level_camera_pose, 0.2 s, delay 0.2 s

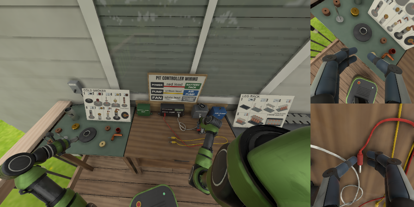R 384 808 463, 0 100 1, 11 1 -99, 22, tips 0 -21 146, 12 18 147, -12 18 147. L -490 593 254, -25 82 52, 81 -12 57, 23, tips 0 20 145, 12 -20 147, -12 -20 147. Base. Head -17 46. Camera 825, 0 72 70, 100 0 0
R596702366500600501511501401022t500500500i500500500m500500500 L377648314475582552581488557023t500500500i500500500m500500500 B500500500 E500500

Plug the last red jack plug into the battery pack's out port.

R595702367500600501502501400011t500508497i500495498m500495498 L378648314475582552581488557023
